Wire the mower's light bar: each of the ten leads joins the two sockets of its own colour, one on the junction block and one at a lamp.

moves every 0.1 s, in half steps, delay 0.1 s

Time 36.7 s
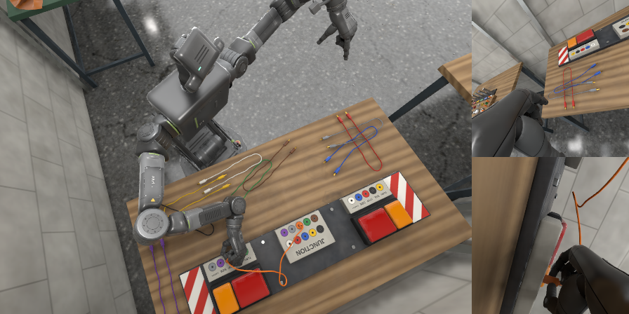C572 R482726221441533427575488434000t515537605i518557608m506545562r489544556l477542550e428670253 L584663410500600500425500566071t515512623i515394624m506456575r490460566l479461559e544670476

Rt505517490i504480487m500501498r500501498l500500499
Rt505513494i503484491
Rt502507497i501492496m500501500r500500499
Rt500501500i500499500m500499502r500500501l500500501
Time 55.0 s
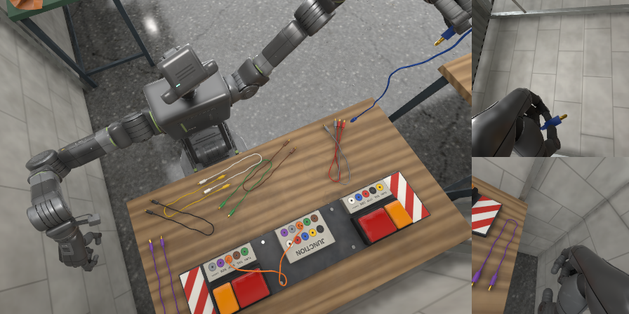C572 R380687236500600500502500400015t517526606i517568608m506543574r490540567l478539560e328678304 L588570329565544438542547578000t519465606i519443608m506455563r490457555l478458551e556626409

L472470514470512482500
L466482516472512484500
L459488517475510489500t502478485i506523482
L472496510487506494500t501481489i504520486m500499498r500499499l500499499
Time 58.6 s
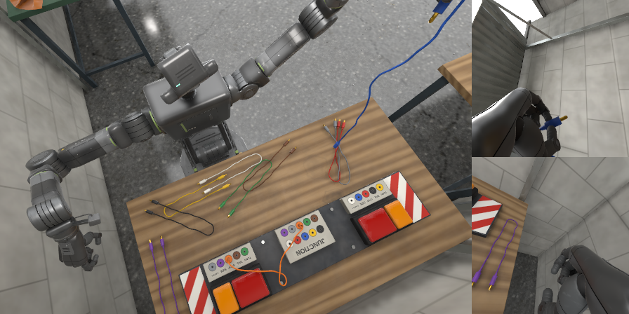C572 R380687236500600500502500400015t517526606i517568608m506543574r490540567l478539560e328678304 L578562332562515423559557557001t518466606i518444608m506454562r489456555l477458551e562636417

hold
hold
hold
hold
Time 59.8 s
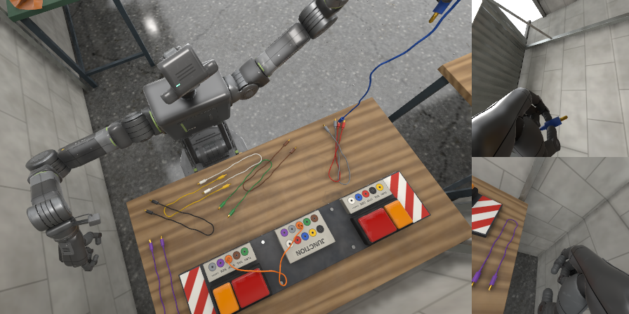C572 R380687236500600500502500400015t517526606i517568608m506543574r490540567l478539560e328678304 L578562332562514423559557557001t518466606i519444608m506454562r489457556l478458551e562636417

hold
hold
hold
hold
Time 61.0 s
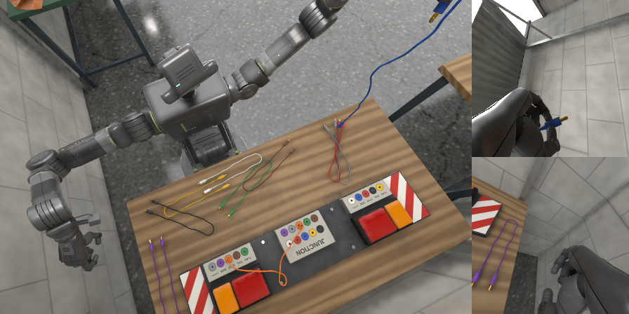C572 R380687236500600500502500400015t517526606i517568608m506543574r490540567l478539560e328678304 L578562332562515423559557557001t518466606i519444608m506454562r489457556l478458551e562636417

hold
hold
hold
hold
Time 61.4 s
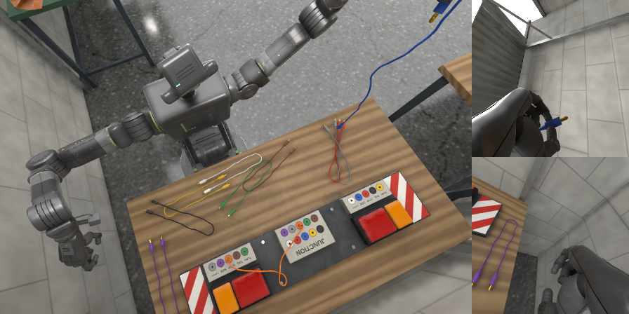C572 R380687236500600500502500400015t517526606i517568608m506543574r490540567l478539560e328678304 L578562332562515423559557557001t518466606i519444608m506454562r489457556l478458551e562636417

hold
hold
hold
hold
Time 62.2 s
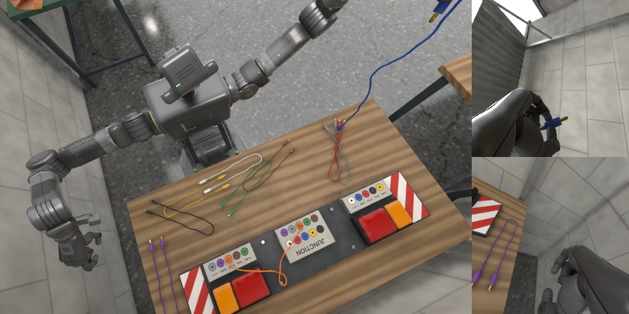C572 R380687236500600500502500400015t517526606i517568608m506543574r490540567l478539560e328678304 L578562332562515423559557557001t518466606i519444608m506454562r489457556l478458551e562636417

hold
hold
hold
L504538497
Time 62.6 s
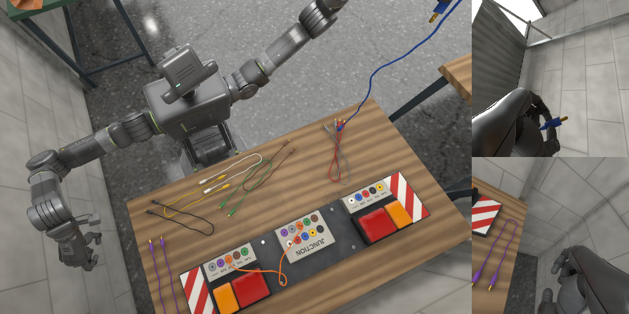C572 R380687236500600500502500400015t517526606i517568608m506543574r490540567l478539560e328678304 L578562332562515423559557557001t518466606i519444608m506454562r489457556l478458551e562636417

L507578493500498500500
L516606484502496498500
L519606478506494497500t501485492i503516489
L522608469511490495500t502482489i504518486
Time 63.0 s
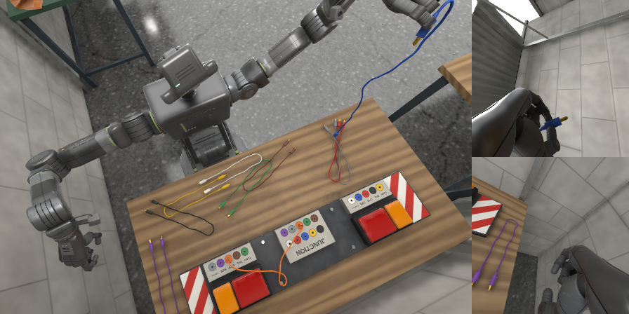C572 R380687236500600500502500400015t517526606i517568608m506543574r490540567l478539560e328678304 L580578330563515424558556559001t518466606i519444608m506454562r489457556l478458551e569650421

L525604465511486493500t502479487i504521484
L527602461513484494500t503477485i505522482
L530600460515484494500t504474483i506524480
L532600456517484496500t504473481i506525478
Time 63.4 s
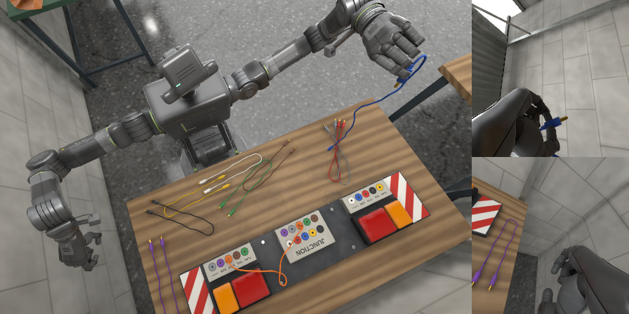C572 R380687236500600500502500400015t517526606i517568608m506543574r490540567l478539560e328678304 L586600324571517432554549569001t517465606i519444608m506454562r489457556l478458551e573661422

L534600454517484496500
L534598454515482496500t503474482
L535596452515482496500
L535598450517482496500t503476484i506525480e508512485
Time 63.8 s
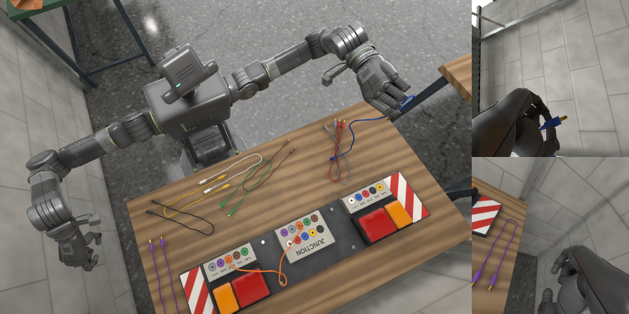C572 R380687236500600500502500400015t517526606i517568608m506543574r490540567l478539560e328678304 L593618316579522442547540579001t518465606i519443608m506454562r489457556l478458551e575666421

L537598450519482496500t503478486i506523482
L537598450516482498500t502482489i504519486m500500499r500499499l500500499
L537594452516482498500t501486492i503516489l500499499
L536596454516482498500t501489494i503514491l500500499
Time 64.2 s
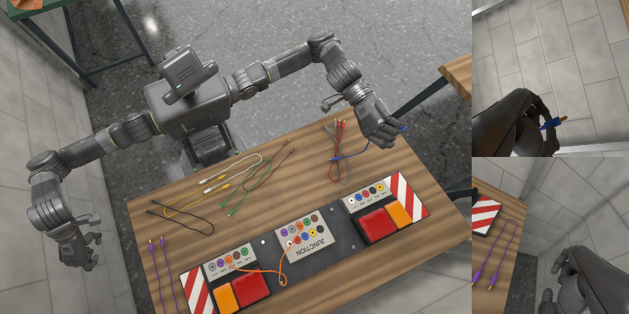C572 R380687236500600500502500400015t517526606i517568608m506543574r490540567l478539560e328679304 L602642305586526457536528589001t517465606i519443608m506454562r490457555l478458550e576666416

L534596454516480498500t501487493i503515490l501500500
L534596454516480500500t501488494i502514491m500500501
L534598454516482502500r500500501l501500501
L534600456516482502500t502485492i504516489e506476438
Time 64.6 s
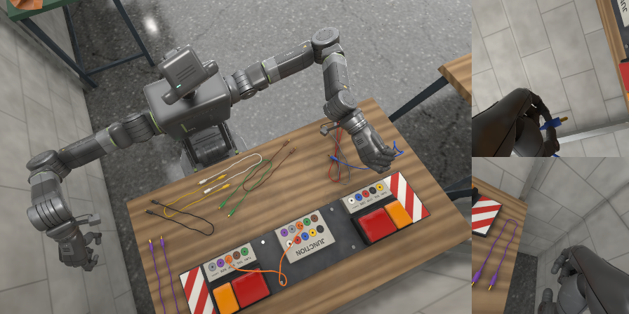C572 R380687236500600500502500400015t517526606i517568608m506543574r490540567l478539560e328679304 L608659297591530471524518595001t517466606i519444608m506454561r490456555l478458550e576660411

L532600458514482502500t503482489i504518486
L530602460514484502500t503479487i504520484
L527604463514484502500t502482489i504518487
L525604467512486502500t503479488i505520485
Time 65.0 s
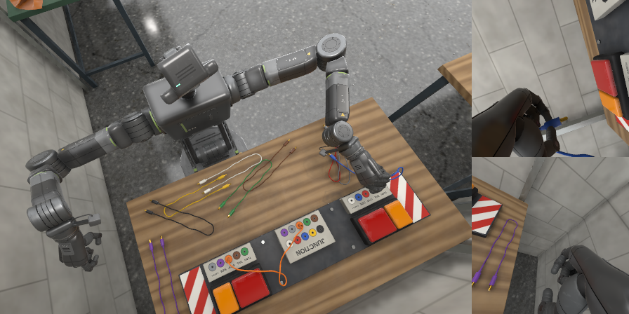C572 R381687236500600500502500400015t517526606i517568608m506543574r490540567l478539560e328678304 L616684288593534488510506599001t517466606i519444608m506454562r490456556l478458551e578655392

L522604473510488503500t503477485i505522482
L517598480508492503500t504474483i506524480
L512590487
L507574495t503479487i505521484m500500499r500500499l500500499
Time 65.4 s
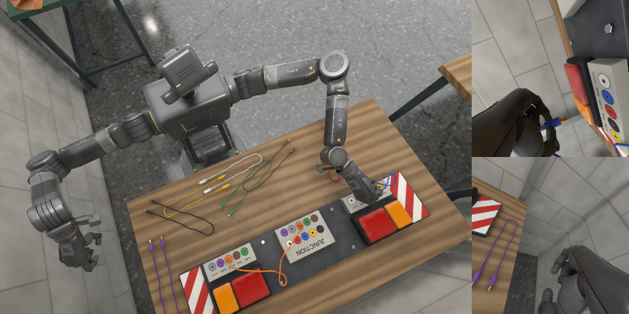C572 R380687236500600500502500400015t517526606i517568608m506543574r490540567l478539560e328678304 L620703283593536498503500600001t517465606i519444608m506454562r490456556l478458551e578657382

L504560499t503483490i504518487m500500498r500499498
L500532500t502487493i503514491
L500510502t502488494i503513492m501500500
Lm500500501r500501500
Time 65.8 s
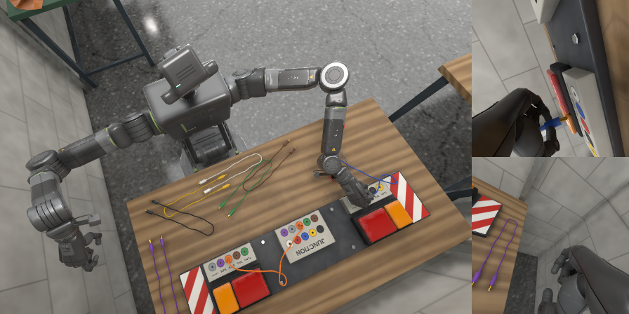C572 R381687236500600500502500400015t517526606i517568608m506543574r490540567l478539560e328678304 L621716281593536498502500600001t517466606i519444608m506454560r490456555l478458550e579662377

hold
L500498502
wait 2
L499496504
hold
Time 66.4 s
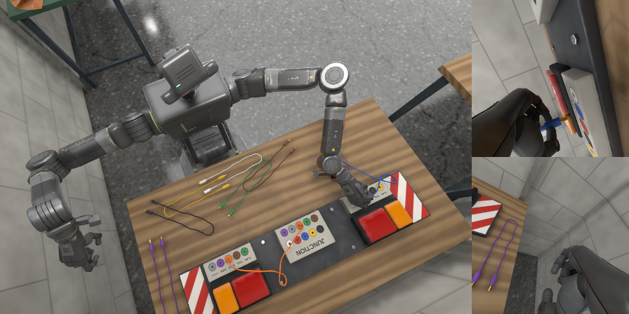C572 R380687236500600500502500400015t517526606i517568608m506543574r490540567l478539560e328678304 L621716281593536498503500600001t517466606i519444608m506454561r490457555l478458550e579662377

hold
hold
L498506502497498496500
L496514501495498493500
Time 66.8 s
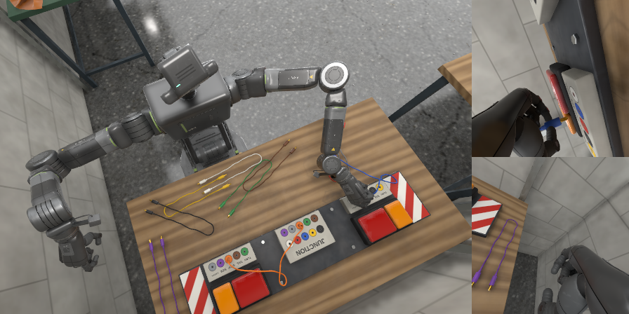C572 R380687236500600500502500400015t517526606i517568608m506543574r490540567l478539560e328678304 L621716282593536498503500600001t517466606i519444608m506454561r490457555l478458550e579662377

L496520501493500493500
L496518501493500493500
L498514502495500495500
L498508502
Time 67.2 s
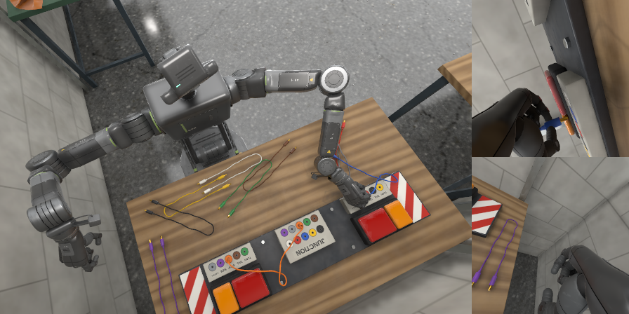C572 R381687236500600500502500400015t517526606i517568608m506543574r490540567l478539560e328678304 L620719282595531497502504600001t517466606i519444608m506454561r490457555l478458550e579665376

hold
hold
hold
L502502502
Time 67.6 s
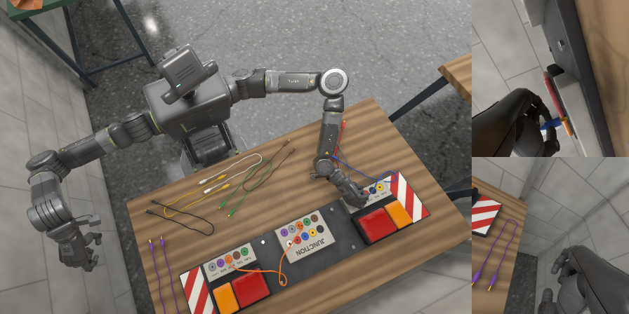C572 R380687236500600500502500400015t517526606i517568608m506543574r490540567l478539560e328678304 L620721282595530497502505600001t517466606i519444608m506454561r490457555l478458550e580666375

L502508502
L500510502
L500508500
L500506502
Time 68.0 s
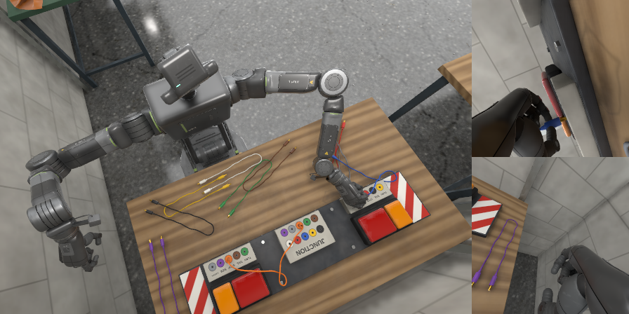C572 R380687236500600500502500400015t517526606i517568608m506543574r490540567l478539560e328678304 L620722281595530497502505600001t517466606i519444608m506454561r490457555l478458550e580666375

Lt502486492i503514490m500501501r500500501l501500501
Lt503483490i504517488
Lt503480488i504519486
Lt504478486i505521484
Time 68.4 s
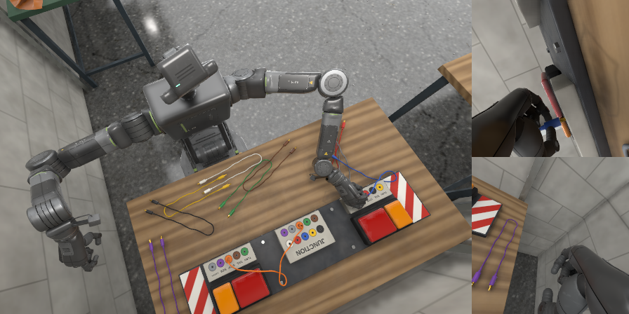C572 R380687236500600500502500400015t517526606i517568608m506543574r490540567l478539560e328678304 L620722281595530497502505600001t517466606i519444608m506455562r490457556l478458550e580667374

L501506504498500500500t505474482i506524480e500500498
L501512504492500501500t505473481i506525479e500502498
L501518504488502502500e501506496
L502522502485502504500e501508496
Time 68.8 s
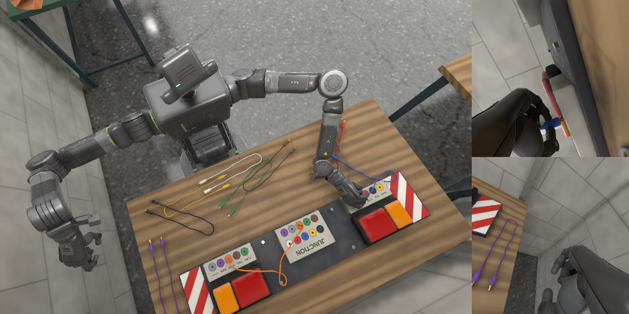C572 R380687236501600500502500400015t517526606i517568608m506543574r490540567l478539560e328678304 L620723282595530495502509600001t516465606i519444608m506455562r490457556l478458551e580667374

L502524502485500504500e501510494
L502528502485500504500e501514492
L502530502489500505500e501510494
Le498502488
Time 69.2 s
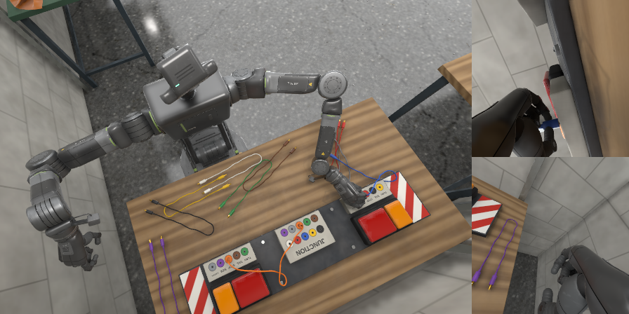C572 R380687236501600500502500400015t517526606i517568608m506543574r490540567l478539560e328678304 L620725281595531491502521598000t513464605i519443608m506455562r490457556l478458551e580668373

L503526504
L503524504503502504500e497494490
L503524504503502506500e497492492
L504524503503502506500e493490491
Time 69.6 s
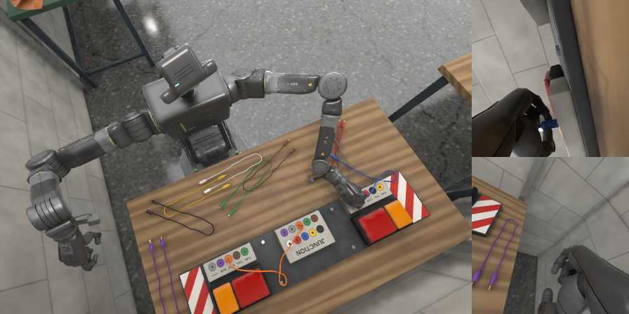C572 R380687236501600500502500400015t517526606i517568608m506543574r490540567l478539560e328678304 L620725281594532490503522598000t512464605i519443608m506455562r490457556l478458551e579667373

L504514503508500503500e493486489
L502506502516498498500
L502498502521498493500
L500490500523498491500
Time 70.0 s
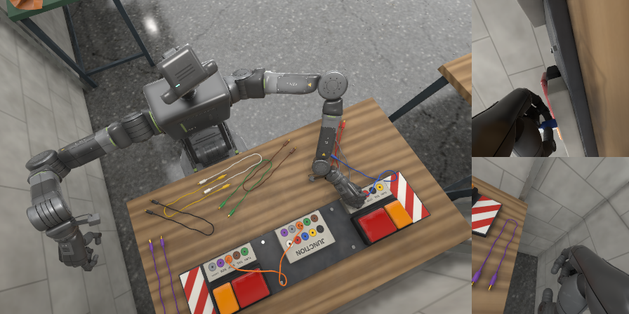C572 R380687236500600500502500400015t517526606i517568608m506543574r490540567l478539560e328678304 L620726282594533493502513599000t514464605i519443608m506455562r490457556l478458551e577662370

L500488500519500492500
Lt506476482i506524481
L500494502498500498500t505475482
L500502502492498501500t505474480i506525479
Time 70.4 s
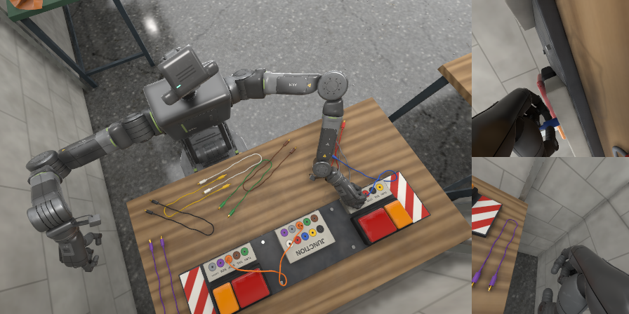C572 R381687236500600500502500400015t517526606i517568608m506543574r490540567l478539560e328678304 L620725282595530496503505600000t516465606i519443608m506455562r490457556l478458551e576660369

L500506502490498501500
L500506502494500501500
hold
hold
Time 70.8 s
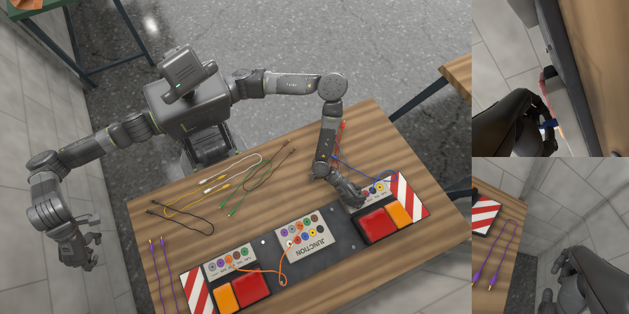C572 R380687236501600500502500400015t517526606i517568608m506543574r490540567l478539560e328678304 L620726282595530495502510599000t515464605i519443608m506455562r490457556l478458551e577661369

hold
Lt503486492i503515491
Lt501500500i500501500
Lt500501500i500499500
L502504502t500502500i500499500
Lt500502499i500499499
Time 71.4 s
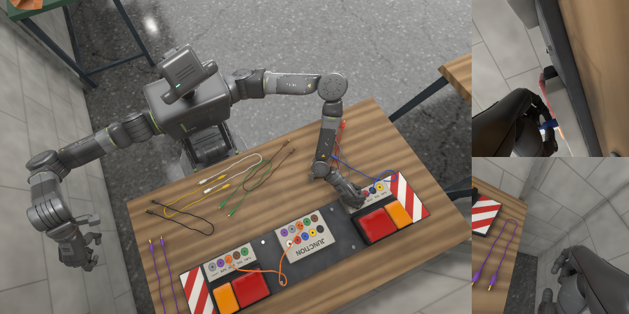C572 R380687236501600500502500400015t517526606i517568608m506543574r490540567l478539560e328678304 L620726282595530495502510599002t515465606i518442608m506455562r490457556l478458551e577661369

Lt501503499i500498499
Lt501508500i499491499m500501504r500502504l500502503
Lt502510502i498490500m500501506r500501504l500501503
Lt502505501i499494500m500500506r500502507l501502506
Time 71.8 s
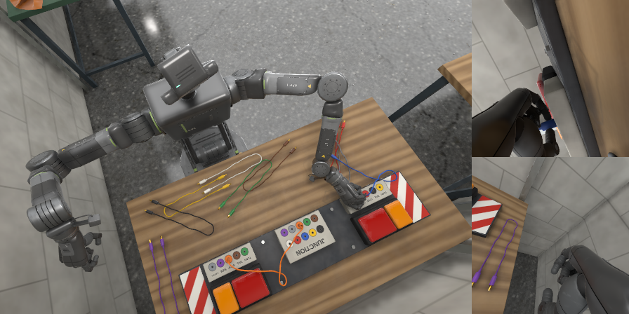C572 R380687236500600500502500400015t517526606i517568608m506543574r490540567l478539560e328678304 L621726282595531495502510599011t515472606i518435607m506456564r490458558l478459552e577661369

Lm500500506r500500504l501501503
L498492502m500500506r500500503
L496480501r500500502l500500502
L488468502t500499500
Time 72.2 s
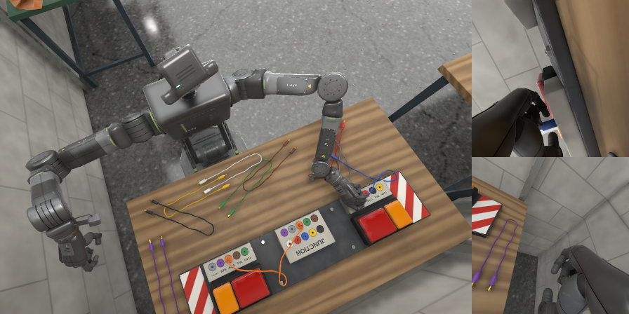C572 R380687236500600500502500400015t517526606i517568608m506543574r490540567l478539560e328678304 L620726282595531495502510599016t517475606i517432607m506456571r490459563l479460556e577661369

L477458503m500500501r500500502
L459454505r500500502l500500502
L439452506r500501501
L441446506r500501501
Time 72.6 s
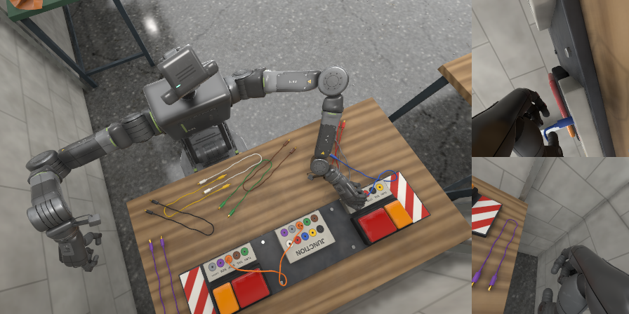C572 R380687236500600500502500400015t517526606i517568608m506543574r490540567l478539560e328678304 L616719282595531495502510599015t517474606i517432607m506456574r490459565l478460558e576657371

L467434504l501501501
L492426501
L502422502
L502440502
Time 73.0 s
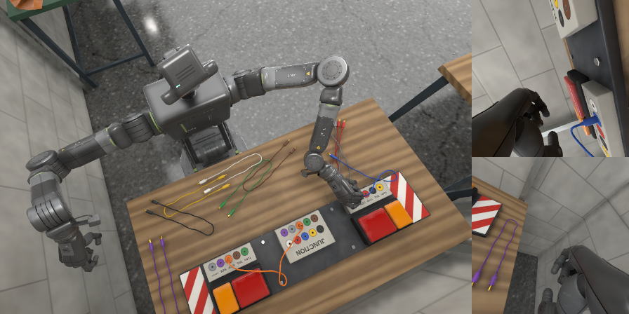C572 R380687236500600500502500400015t517526606i517568608m506543574r490540567l478539560e328678304 L608704282595531495502510599014t517474606i517432607m506456574r490460566l479461560e573648376

L500468502
L500492502
hold
hold
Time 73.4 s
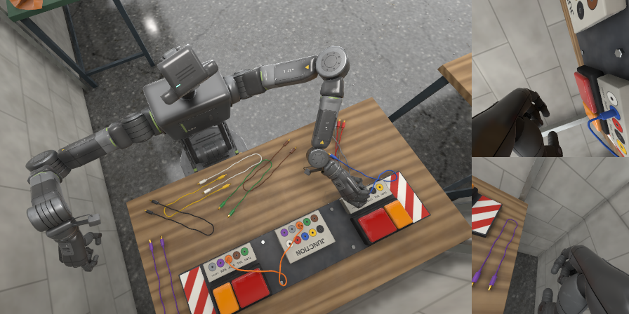C572 R380687236500600500502500400015t517526606i517568608m506543574r490540567l478539560e328678304 L608698282595531495502510600014t517474606i517432607m506456574r490460566l479461560e573646377

hold
B499505497
B496513491
B494524484
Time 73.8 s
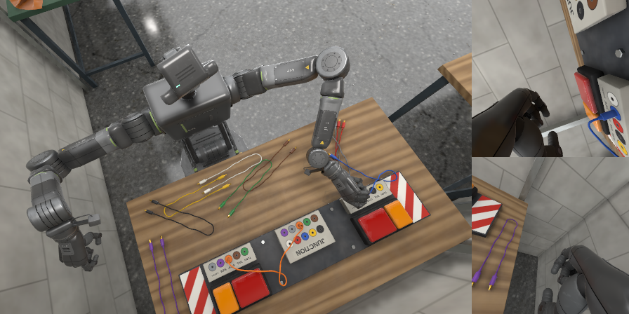C572 R380687236501600501502500400015t517526606i517568608m506543574r490540567l478539560e328678305 L608698282595530494503510599014t517474606i517432607m506456574r490460566l479461560e573646377

B492533479
B490542474
B487549468
B486556464
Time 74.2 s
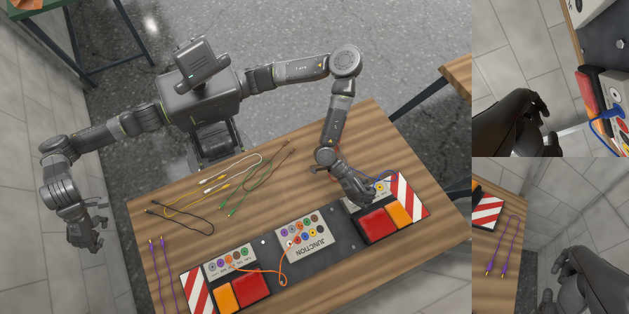C572 R383687251500600500495500400015t517526606i517568608m506543574r490540567l478539560e334678320 L614698281594531488509510599014t517474606i517432607m506456574r490460566l479461560e583646379

B486562460
B485565458
B484567456
B484568456
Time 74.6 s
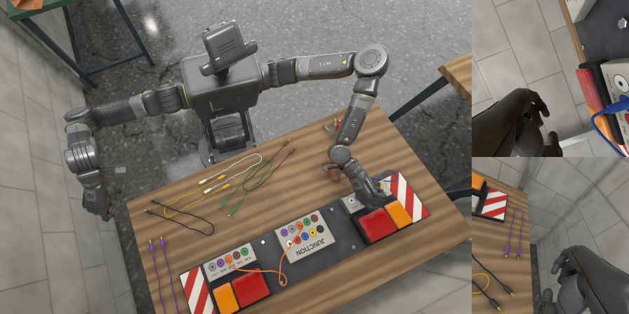C572 R390687275500600500483500401015t517526606i517568608m506543574r490540567l478539560e349678348 L622698277592531477521510597014t517474606i517432607m506456574r490460566l479461560e603646378

B485569455
B485567456
B485563459
B486559462
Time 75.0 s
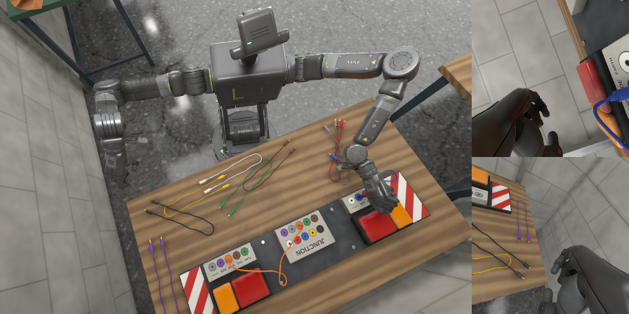C572 R402687303500600500469500405015t517526606i517568608m506543574r490540567l478539560e375678385 L632698272588531464535510593014t517474606i517432607m506456574r490460566l479461560e630646373

B487553466
B489546470
B491537476
B493528482
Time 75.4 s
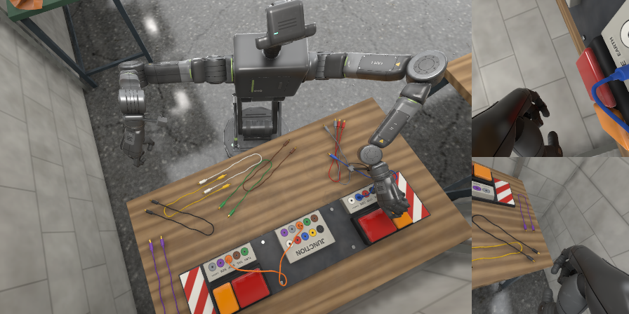C572 R413686320500600500461500408015t517526606i517568608m506543574r490540567l478539560e392678403 L639698268584531456543510590014t517474606i517432607m506456574r490460566l479461560e645646369

B495519487
B497509494
hold
hold
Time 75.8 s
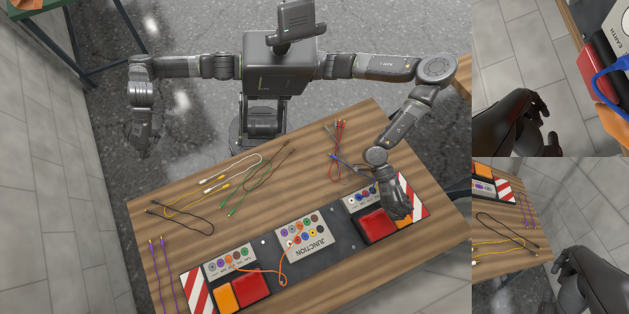C572 R415687324500600500459500409015t517526606i517568608m506543574r490540567l478539560e397678408 L640698266583531454545510589014t517474606i517432607m506456574r490460566l479461560e649646367

hold
hold
hold
L498494516506502513500
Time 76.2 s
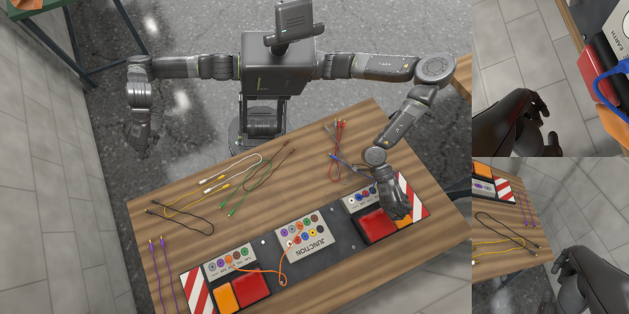C572 R415687323501600500459500409015t517526606i517568608m506543574r490540567l478539560e397678408 L640698266583531454545510589014t517474606i517432607m506456574r490460566l479461560e649646367

L488492527515506524500
L483488536520508531500
L483492540520508531500
L480494542520508533500
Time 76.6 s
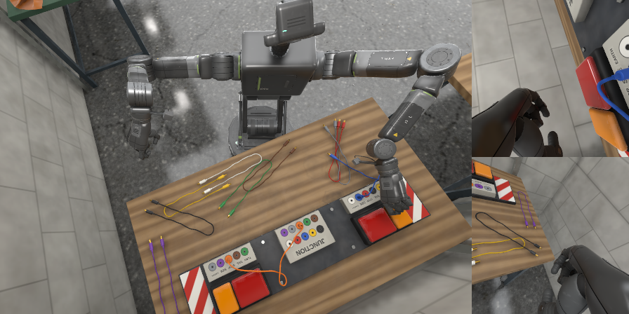C572 R415687323501600500459500409015t517526606i517568608m506543574r490540567l478539560e397678408 L636697273573551455548508587014t517474606i517432607m506456574r490460566l479461560e653644376

L482498542520508533500
L480498542522508533500
L480500544522508531500
L478498545522506531500
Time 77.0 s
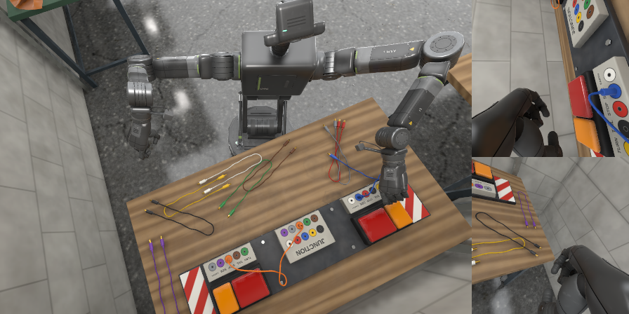C572 R415687323501600500459500409015t517526606i517568608m506543574r490540567l478539560e397678408 L631698281556573460551507586014t517474606i517432607m506456574r490460566l479461560e656642385

L478502547522506531500
L478504547522506531500
L478506547524506531500
L478508547524506531500
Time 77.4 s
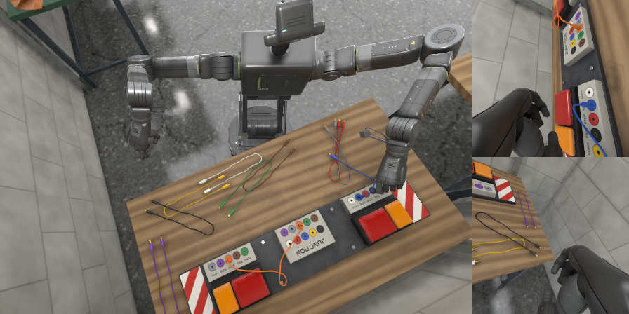C572 R415687323501600500459500409015t517526606i517568608m506543574r490540567l478539560e397678408 L625700291537588471554505584014t517474606i517432607m506456574r490460566l479461560e660644392

L475510549524506531500
L475512549524508531500
L475512549524508531500
L475516549524506529500
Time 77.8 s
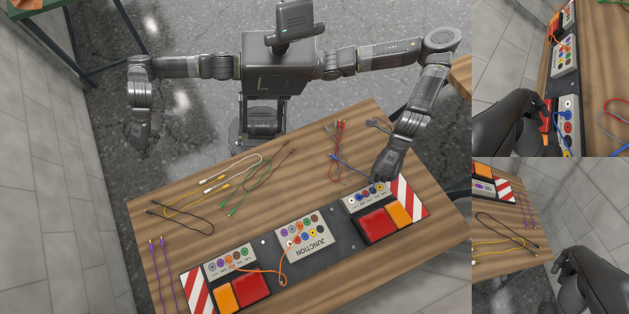C572 R415687323501600500459500409015t517526606i517568608m506543574r490540567l478539560e397678408 L619703302515598485557504582014t517474606i517432607m506456574r490460566l479461560e665653396

L475520549526506530500
L475524549526506530500
L475528549524506529500
L475534549524504529500
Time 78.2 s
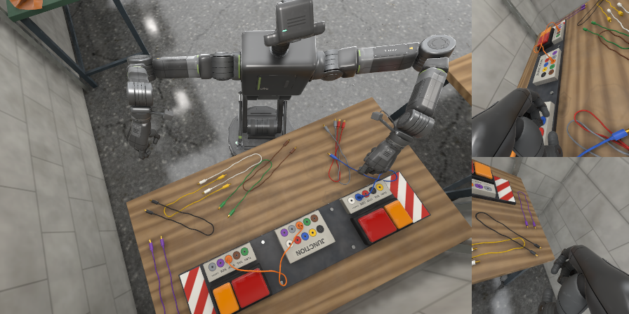C572 R415687323501600500459500409015t517526606i517568608m506543574r490540567l478539560e397678408 L613708312493600502560502580014t517474606i517432607m506456574r490460566l479461560e668662398

L475540549526504530500
L475550551527506528500
L475558549525506525500
L476572543518504518500
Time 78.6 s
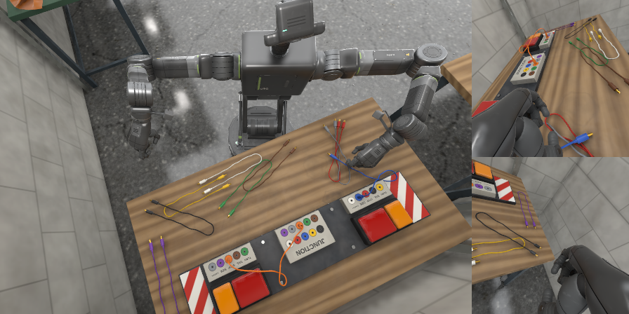C572 R415687324501600500459500409015t517526606i517568608m506543574r490540567l478539560e397678408 L607717323474595520562501578014t517474606i517432607m506456574r490460566l479461560e671674400

L479584540511502511500
L484584528
L492570515
L497542506
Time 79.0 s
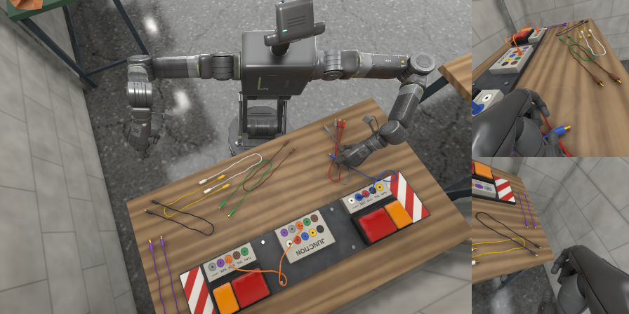C572 R415687324500600500459500409015t517526606i517568608m506543574r490540567l478539560e397678408 L603734329470592524563500578014t517474606i517432607m506456574r490460566l479461560e672685403

hold
L500500500500500500500
hold
hold
